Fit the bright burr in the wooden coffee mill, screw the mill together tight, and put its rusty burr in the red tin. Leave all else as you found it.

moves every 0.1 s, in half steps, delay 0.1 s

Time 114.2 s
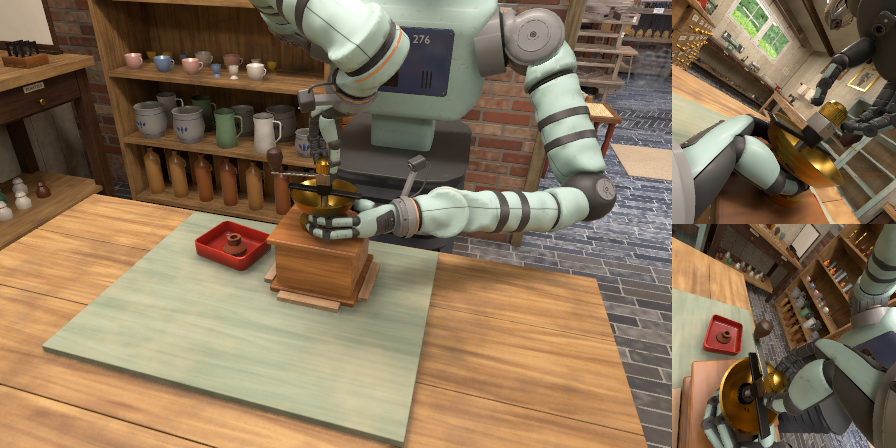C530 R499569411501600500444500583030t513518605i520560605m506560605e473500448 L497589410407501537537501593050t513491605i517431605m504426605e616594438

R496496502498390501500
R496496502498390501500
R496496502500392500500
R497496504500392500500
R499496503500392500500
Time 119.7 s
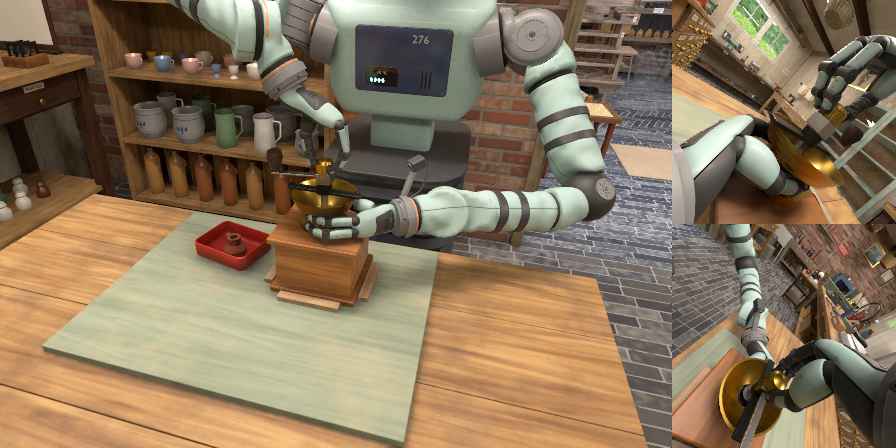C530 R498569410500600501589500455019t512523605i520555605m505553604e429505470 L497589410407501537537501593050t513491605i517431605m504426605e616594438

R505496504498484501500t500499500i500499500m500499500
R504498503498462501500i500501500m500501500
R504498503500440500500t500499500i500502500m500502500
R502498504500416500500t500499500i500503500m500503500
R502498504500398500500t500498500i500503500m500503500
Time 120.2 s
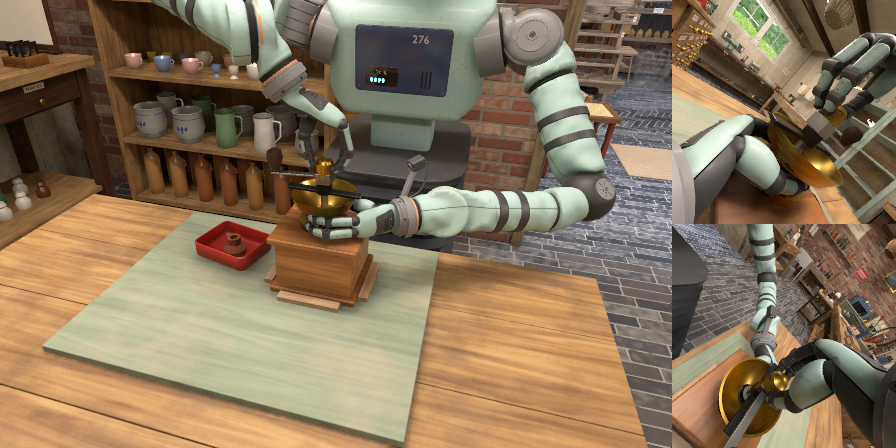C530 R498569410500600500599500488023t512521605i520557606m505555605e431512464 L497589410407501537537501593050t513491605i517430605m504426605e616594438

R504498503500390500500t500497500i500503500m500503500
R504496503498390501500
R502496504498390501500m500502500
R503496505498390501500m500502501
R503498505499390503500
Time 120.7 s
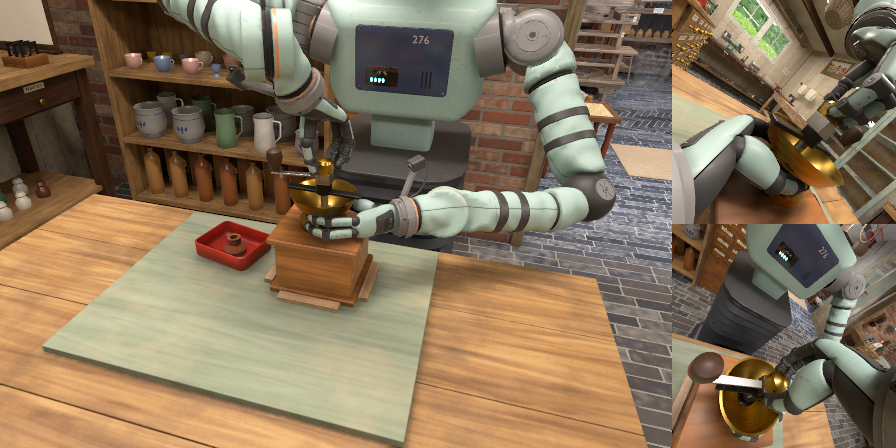C530 R499569410501600500561499580029t512518605i520560606m505559605e451513450 L497589410407501537537501593050t513491605i517430605m504426605e616594438

R502498504499390503500
R500496504499390503500
R497496504497390504500
R497496504497390504500t500501500
R496496505499390503500m500501500
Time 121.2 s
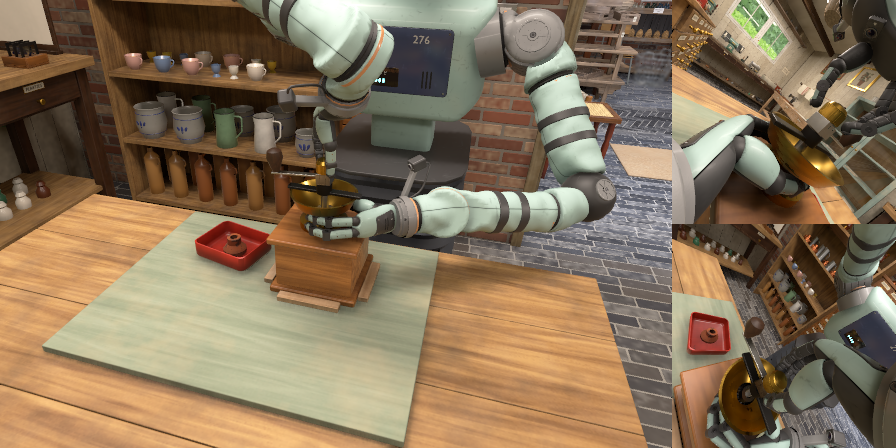C530 R499569411501600500462500593030t512518605i520560606m505560606e472503447 L497589410407501537537501593050t513491605i517430605m504426605e616594438

R495496503498390501500
R496496502498390501500
R497496504498390501500
R497496504498390501500
R496496502500392500500
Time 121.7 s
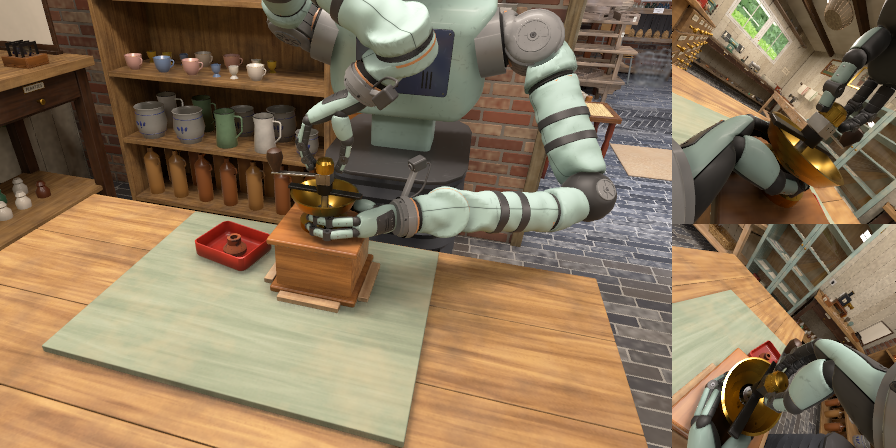C530 R498569411500600500401500513030t512519605i520560606m505561606e472492453 L497589410407501537537501593050t513491605i517430605m504426605e616594438

R496496502500392500500
R498496501499392498500
R499496503499394498500
R499496503500394500500
R498498501500392500500
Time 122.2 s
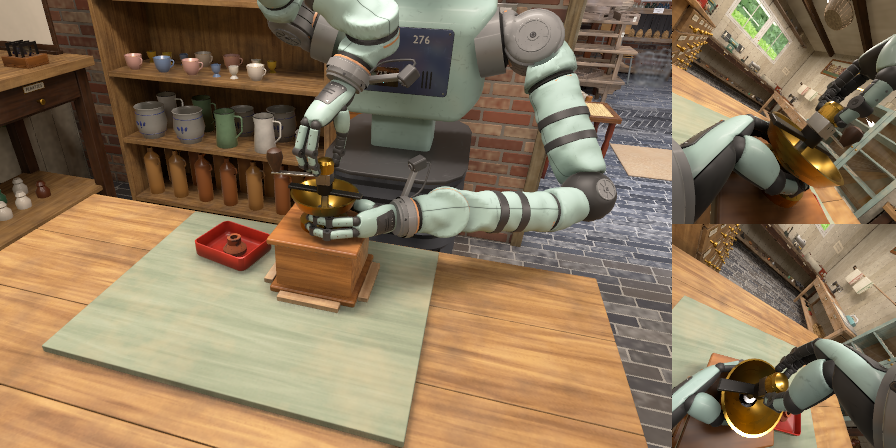C530 R498569411500600500439500421030t512519605i520560606m505561606e454487462 L497589410407501537537501593050t513491605i517430605m504426605e616594438

R498498501501392497500
R498498501501396497500
R497498499499410498500
R499496498499430498500
R499496498499462498500
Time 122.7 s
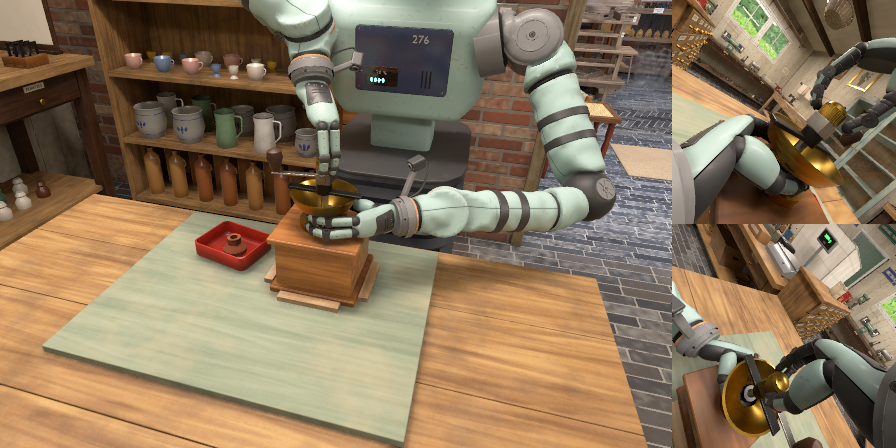C530 R498569411499600500530500404030t512519605i520560606m505561606e435494471 L497589410407501537537501593050t513491605i517430605m504426605e616594438

hold
hold
hold
R501498502502504499500t500506500i500494500m500494500
R501498502502508499500
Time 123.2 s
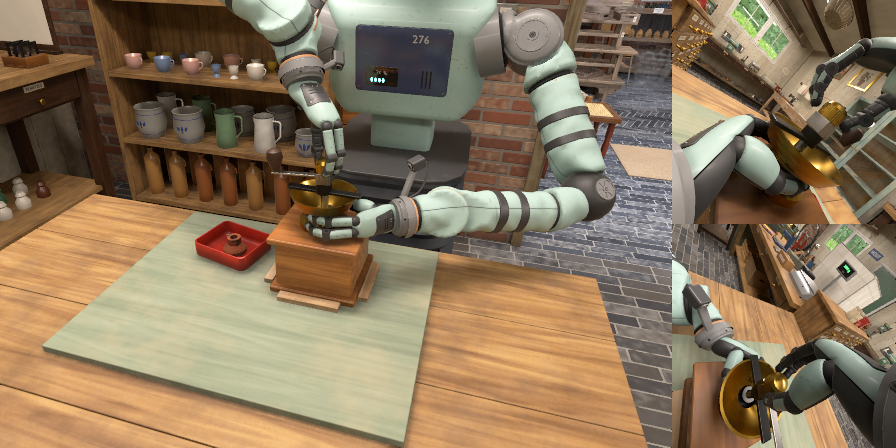C530 R498569410500600500539500408029t512519605i520560606m505561606e434494472 L497589410407501537537501593050t513491605i517430605m504426605e616594438

R501498502500510500500t500506500i500494500m500494500
R501498502500514500500t500503499i500499499m500499499
R502498504500534500500t501508498i500497499m500498499
R502498504501560502500t502512496i499495498m500497498
R502498504501584502500t503513496i499494498m500496498
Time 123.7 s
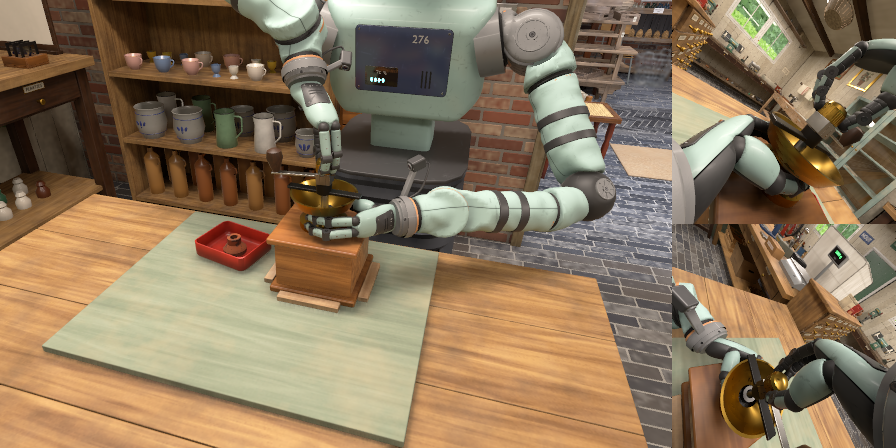C530 R498569411501600501518501402020t511523605i520556605m505555605e438492469 L497589410407501537537501593050t513491605i517430605m504426605e616594438

R501496502498600501500t503513497i499493498m500495498
R501496502498608501500t503512497e593476457
R502496504499610503500
R502496504501610502500t503513497
R501496502501610502500
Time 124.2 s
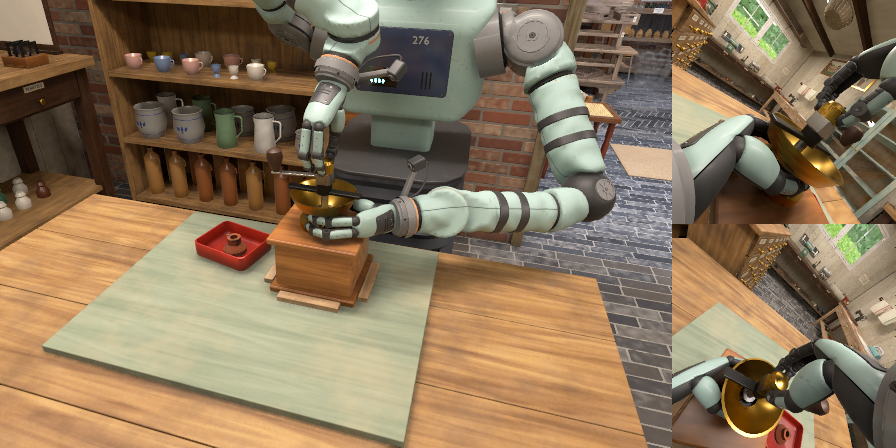C530 R498569411500600500430501429019t511523604i520555605m505554604e460488459 L497589410407501537537501593050t513491605i517430605m504426605e616595437

R502496504501610502500
R502496504498612501500
R502496504498610501500
R502496504500610500500
R502498504502610499500
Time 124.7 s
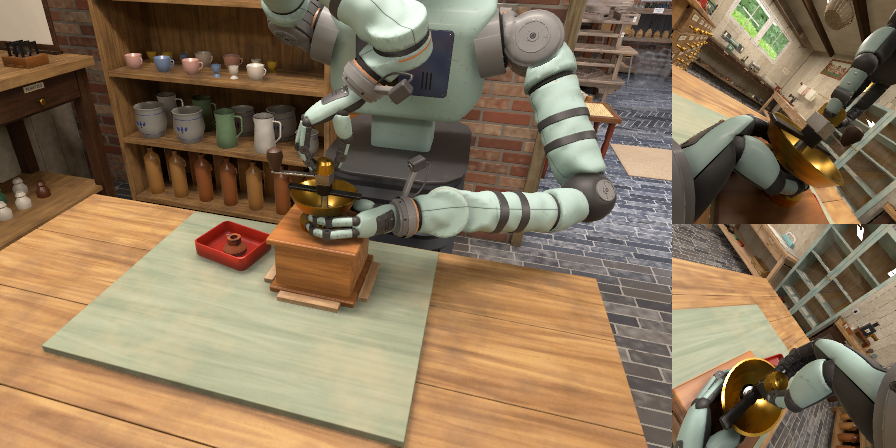C530 R498569411500600500403500526019t511523604i521555605m505554605e474495451 L497589410407501537537501593050t513491605i517430605m504426605e616595438

R502498504500608500500t505512496
R502496504500608500500
R501498502500608500500
R499498503500608500500
R499496503500608500500t502508499i498493499m500498500
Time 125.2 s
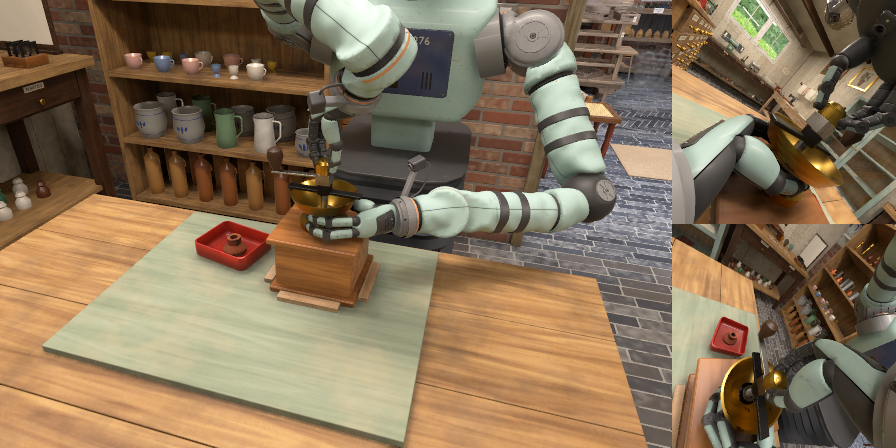C530 R499569411500600500474500597018t513524604i521556605m505553604e468506446 L497589410407501537537501593050t513491605i517430605m504426605e616595438

R499496503500608500500t502510498
R497498504500608500500t502511497i498492498m500497499
R497498504500608500500t502513497
R499498503499608498500
R500498504497610499500
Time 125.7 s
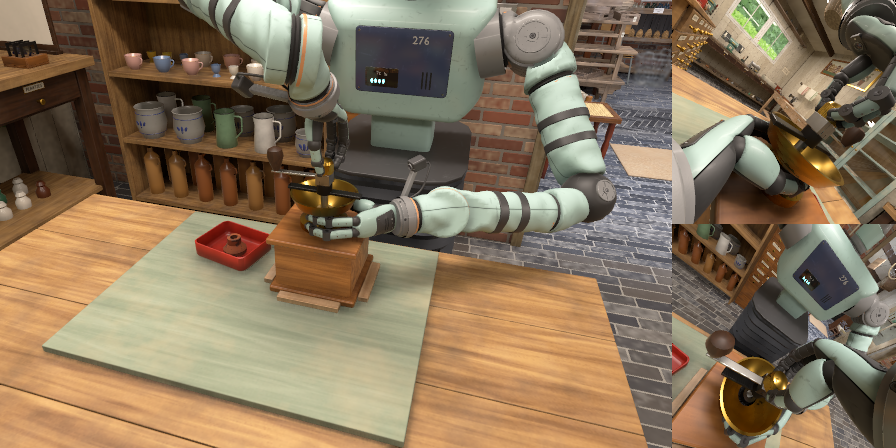C530 R499569410499600501570500572018t512523605i520555605m505553604e445514453 L497589410407501537537501593050t513491605i517430605m504426605e616595438

R498498505498610501500t504513496
R500498504499610498500
R500496504499606498500
R500496504497590499500
R503496505497570499500
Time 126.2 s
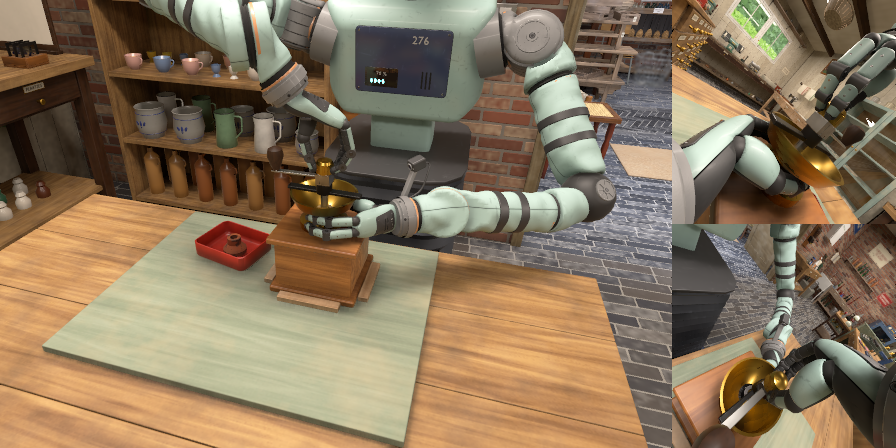C530 R498569410499600501599501487018t512523604i520555605m505553604e430511465 L497589410407501537537501593050t513491605i517430605m504426605e616595438

R505496504497540499500
hold
hold
hold
R505496504498492501500t502507499i500496499m500499500
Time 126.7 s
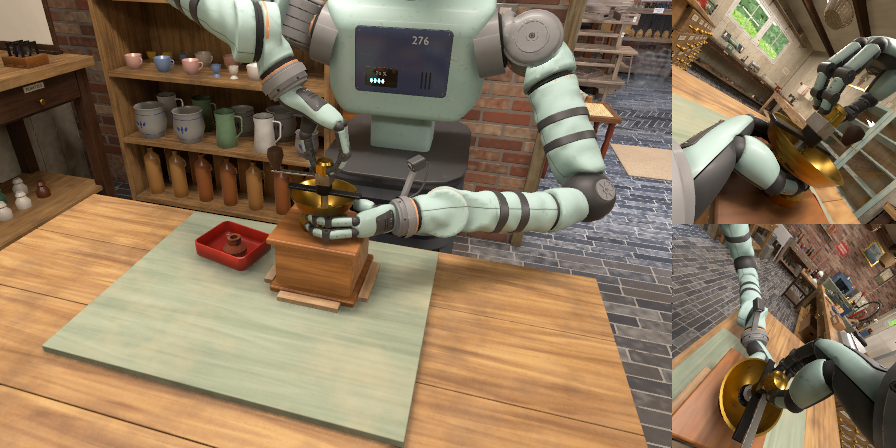C530 R498569410501600501589500454018t512523604i520555605m505553604e429505470 L497589410407501537537501593050t513491605i517430605m504426605e616595438

R505496504498482501500t499500500i500499500m500499500
R505498504498462501500t500499500i500501500m500501500
R505498504498440501500t500499500i500502500m500502500
R502498504498416501500t500499500i500503500m500503500
R502498504500398500500t500498500i500503500m500503500
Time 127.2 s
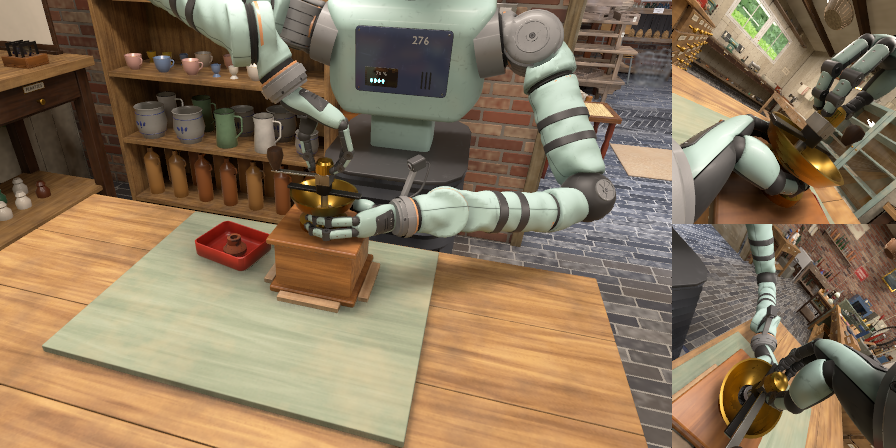C530 R498570410500600500599500488023t512520605i520557605m505555605e431512464 L497589410407501537537501593050t513491605i517430605m504426605e616595438

R504498503500390500500t500497500i500503500m500503500
R504496503500390500500m500503500
R504496503498390501500t501499500
R503496505498390501500m500502500
R501498506499390503500
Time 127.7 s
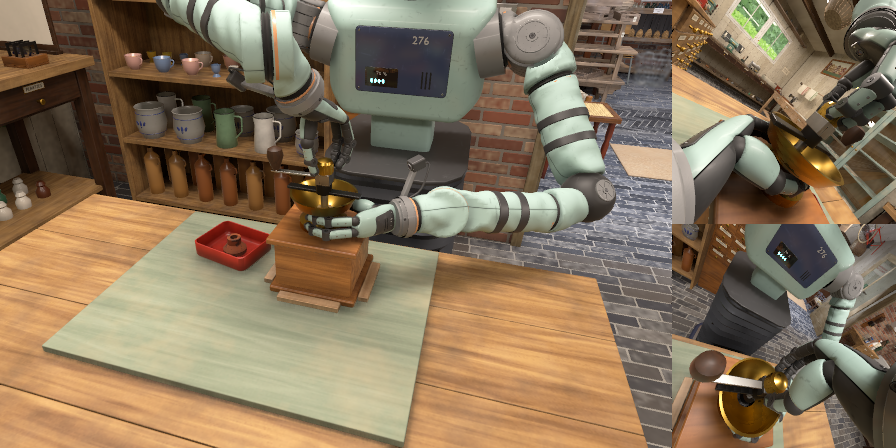C530 R499569410501600500561499579029t512518605i520560606m505559605e451514450 L497589410407501537537501593050t513491605i517430605m504426605e616595438

R500498504499390503500
R500496504497390504500
R499496503496388502500
R497496504498388501500
R496496505499390503500
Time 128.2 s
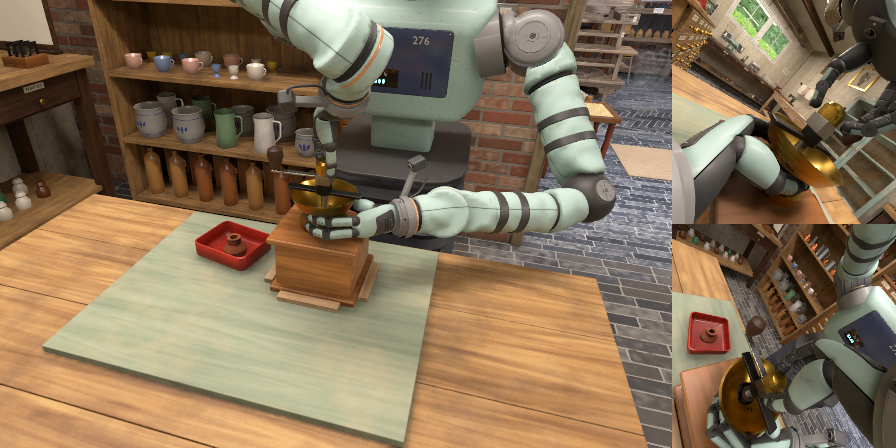C530 R499570411502600501462500593030t512518605i520560606m505560605e472504447 L497589410407501537537501593050t513491605i517430605m504426605e616595438

R495496503497390504500
R496496502498390501500
R497496504498390501500
R496496502498392501500
R498496501500392500500
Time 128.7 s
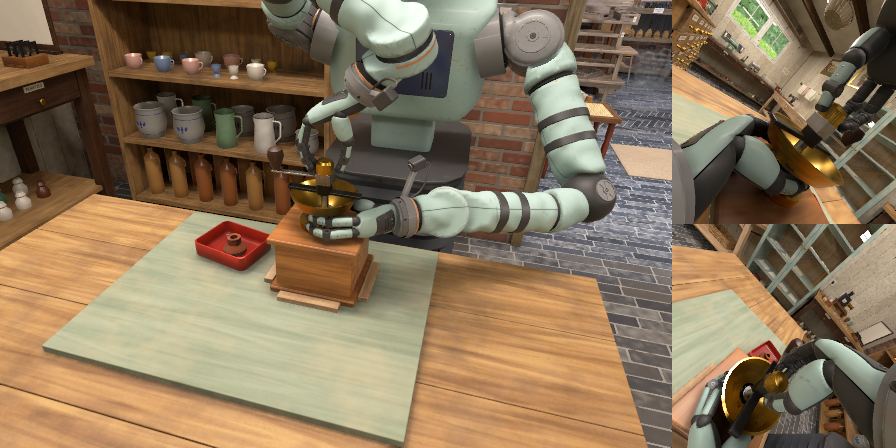C530 R498569411500600500401500513030t512518605i520560606m505560605e472492453 L497589410407501537537501593050t513491605i517430605m504426605e616595438

R499496503500392500500
R497496504499392498500
R498498501501392497500
R498498501499392498500
R498498501499394498500
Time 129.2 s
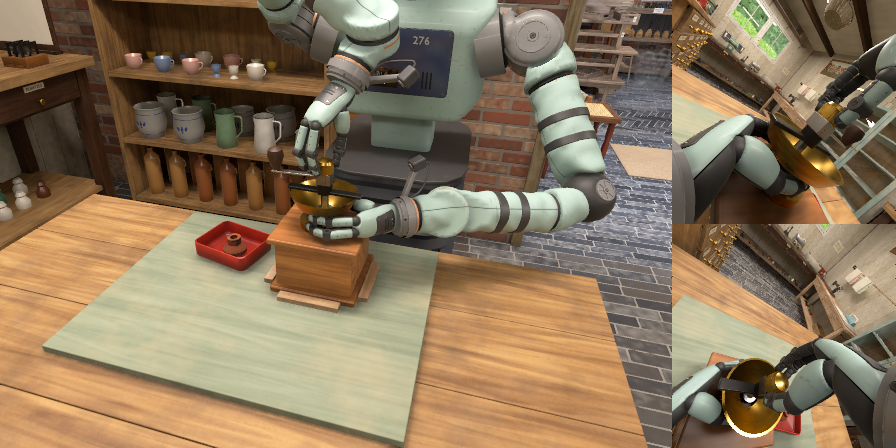C530 R498569411500600501440500420030t512518605i520560606m505560605e454488462 L497589410407501537537501593050t513491605i517430605m504426605e616595438

R498498501502394499500
R498496501500396500500
R498496501499410498500
R499498498501430497500
R499498498501462497500
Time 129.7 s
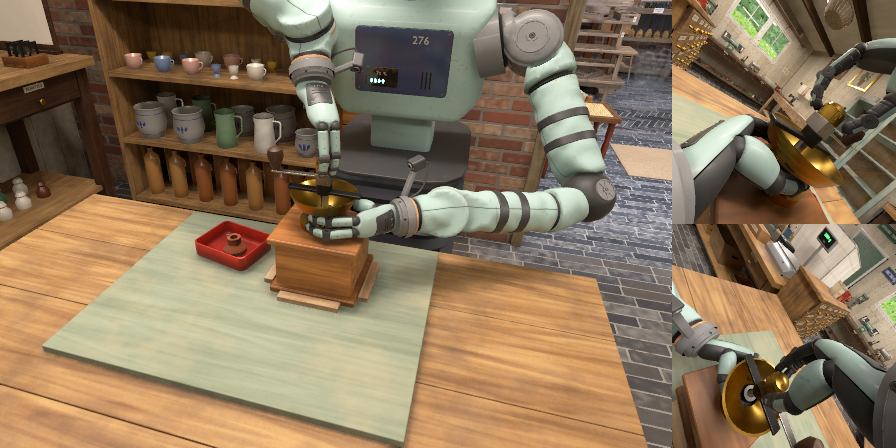C530 R498569411499600500529500404030t512518605i520560606m505560605e435494471 L497589410407501537537501593050t513491605i517430605m504426605e616595437

R500496500499488498500
hold
hold
R501498502502504499500t500504500i500496500m500498501
R501498502502508499500t500506500i500494500m500496501
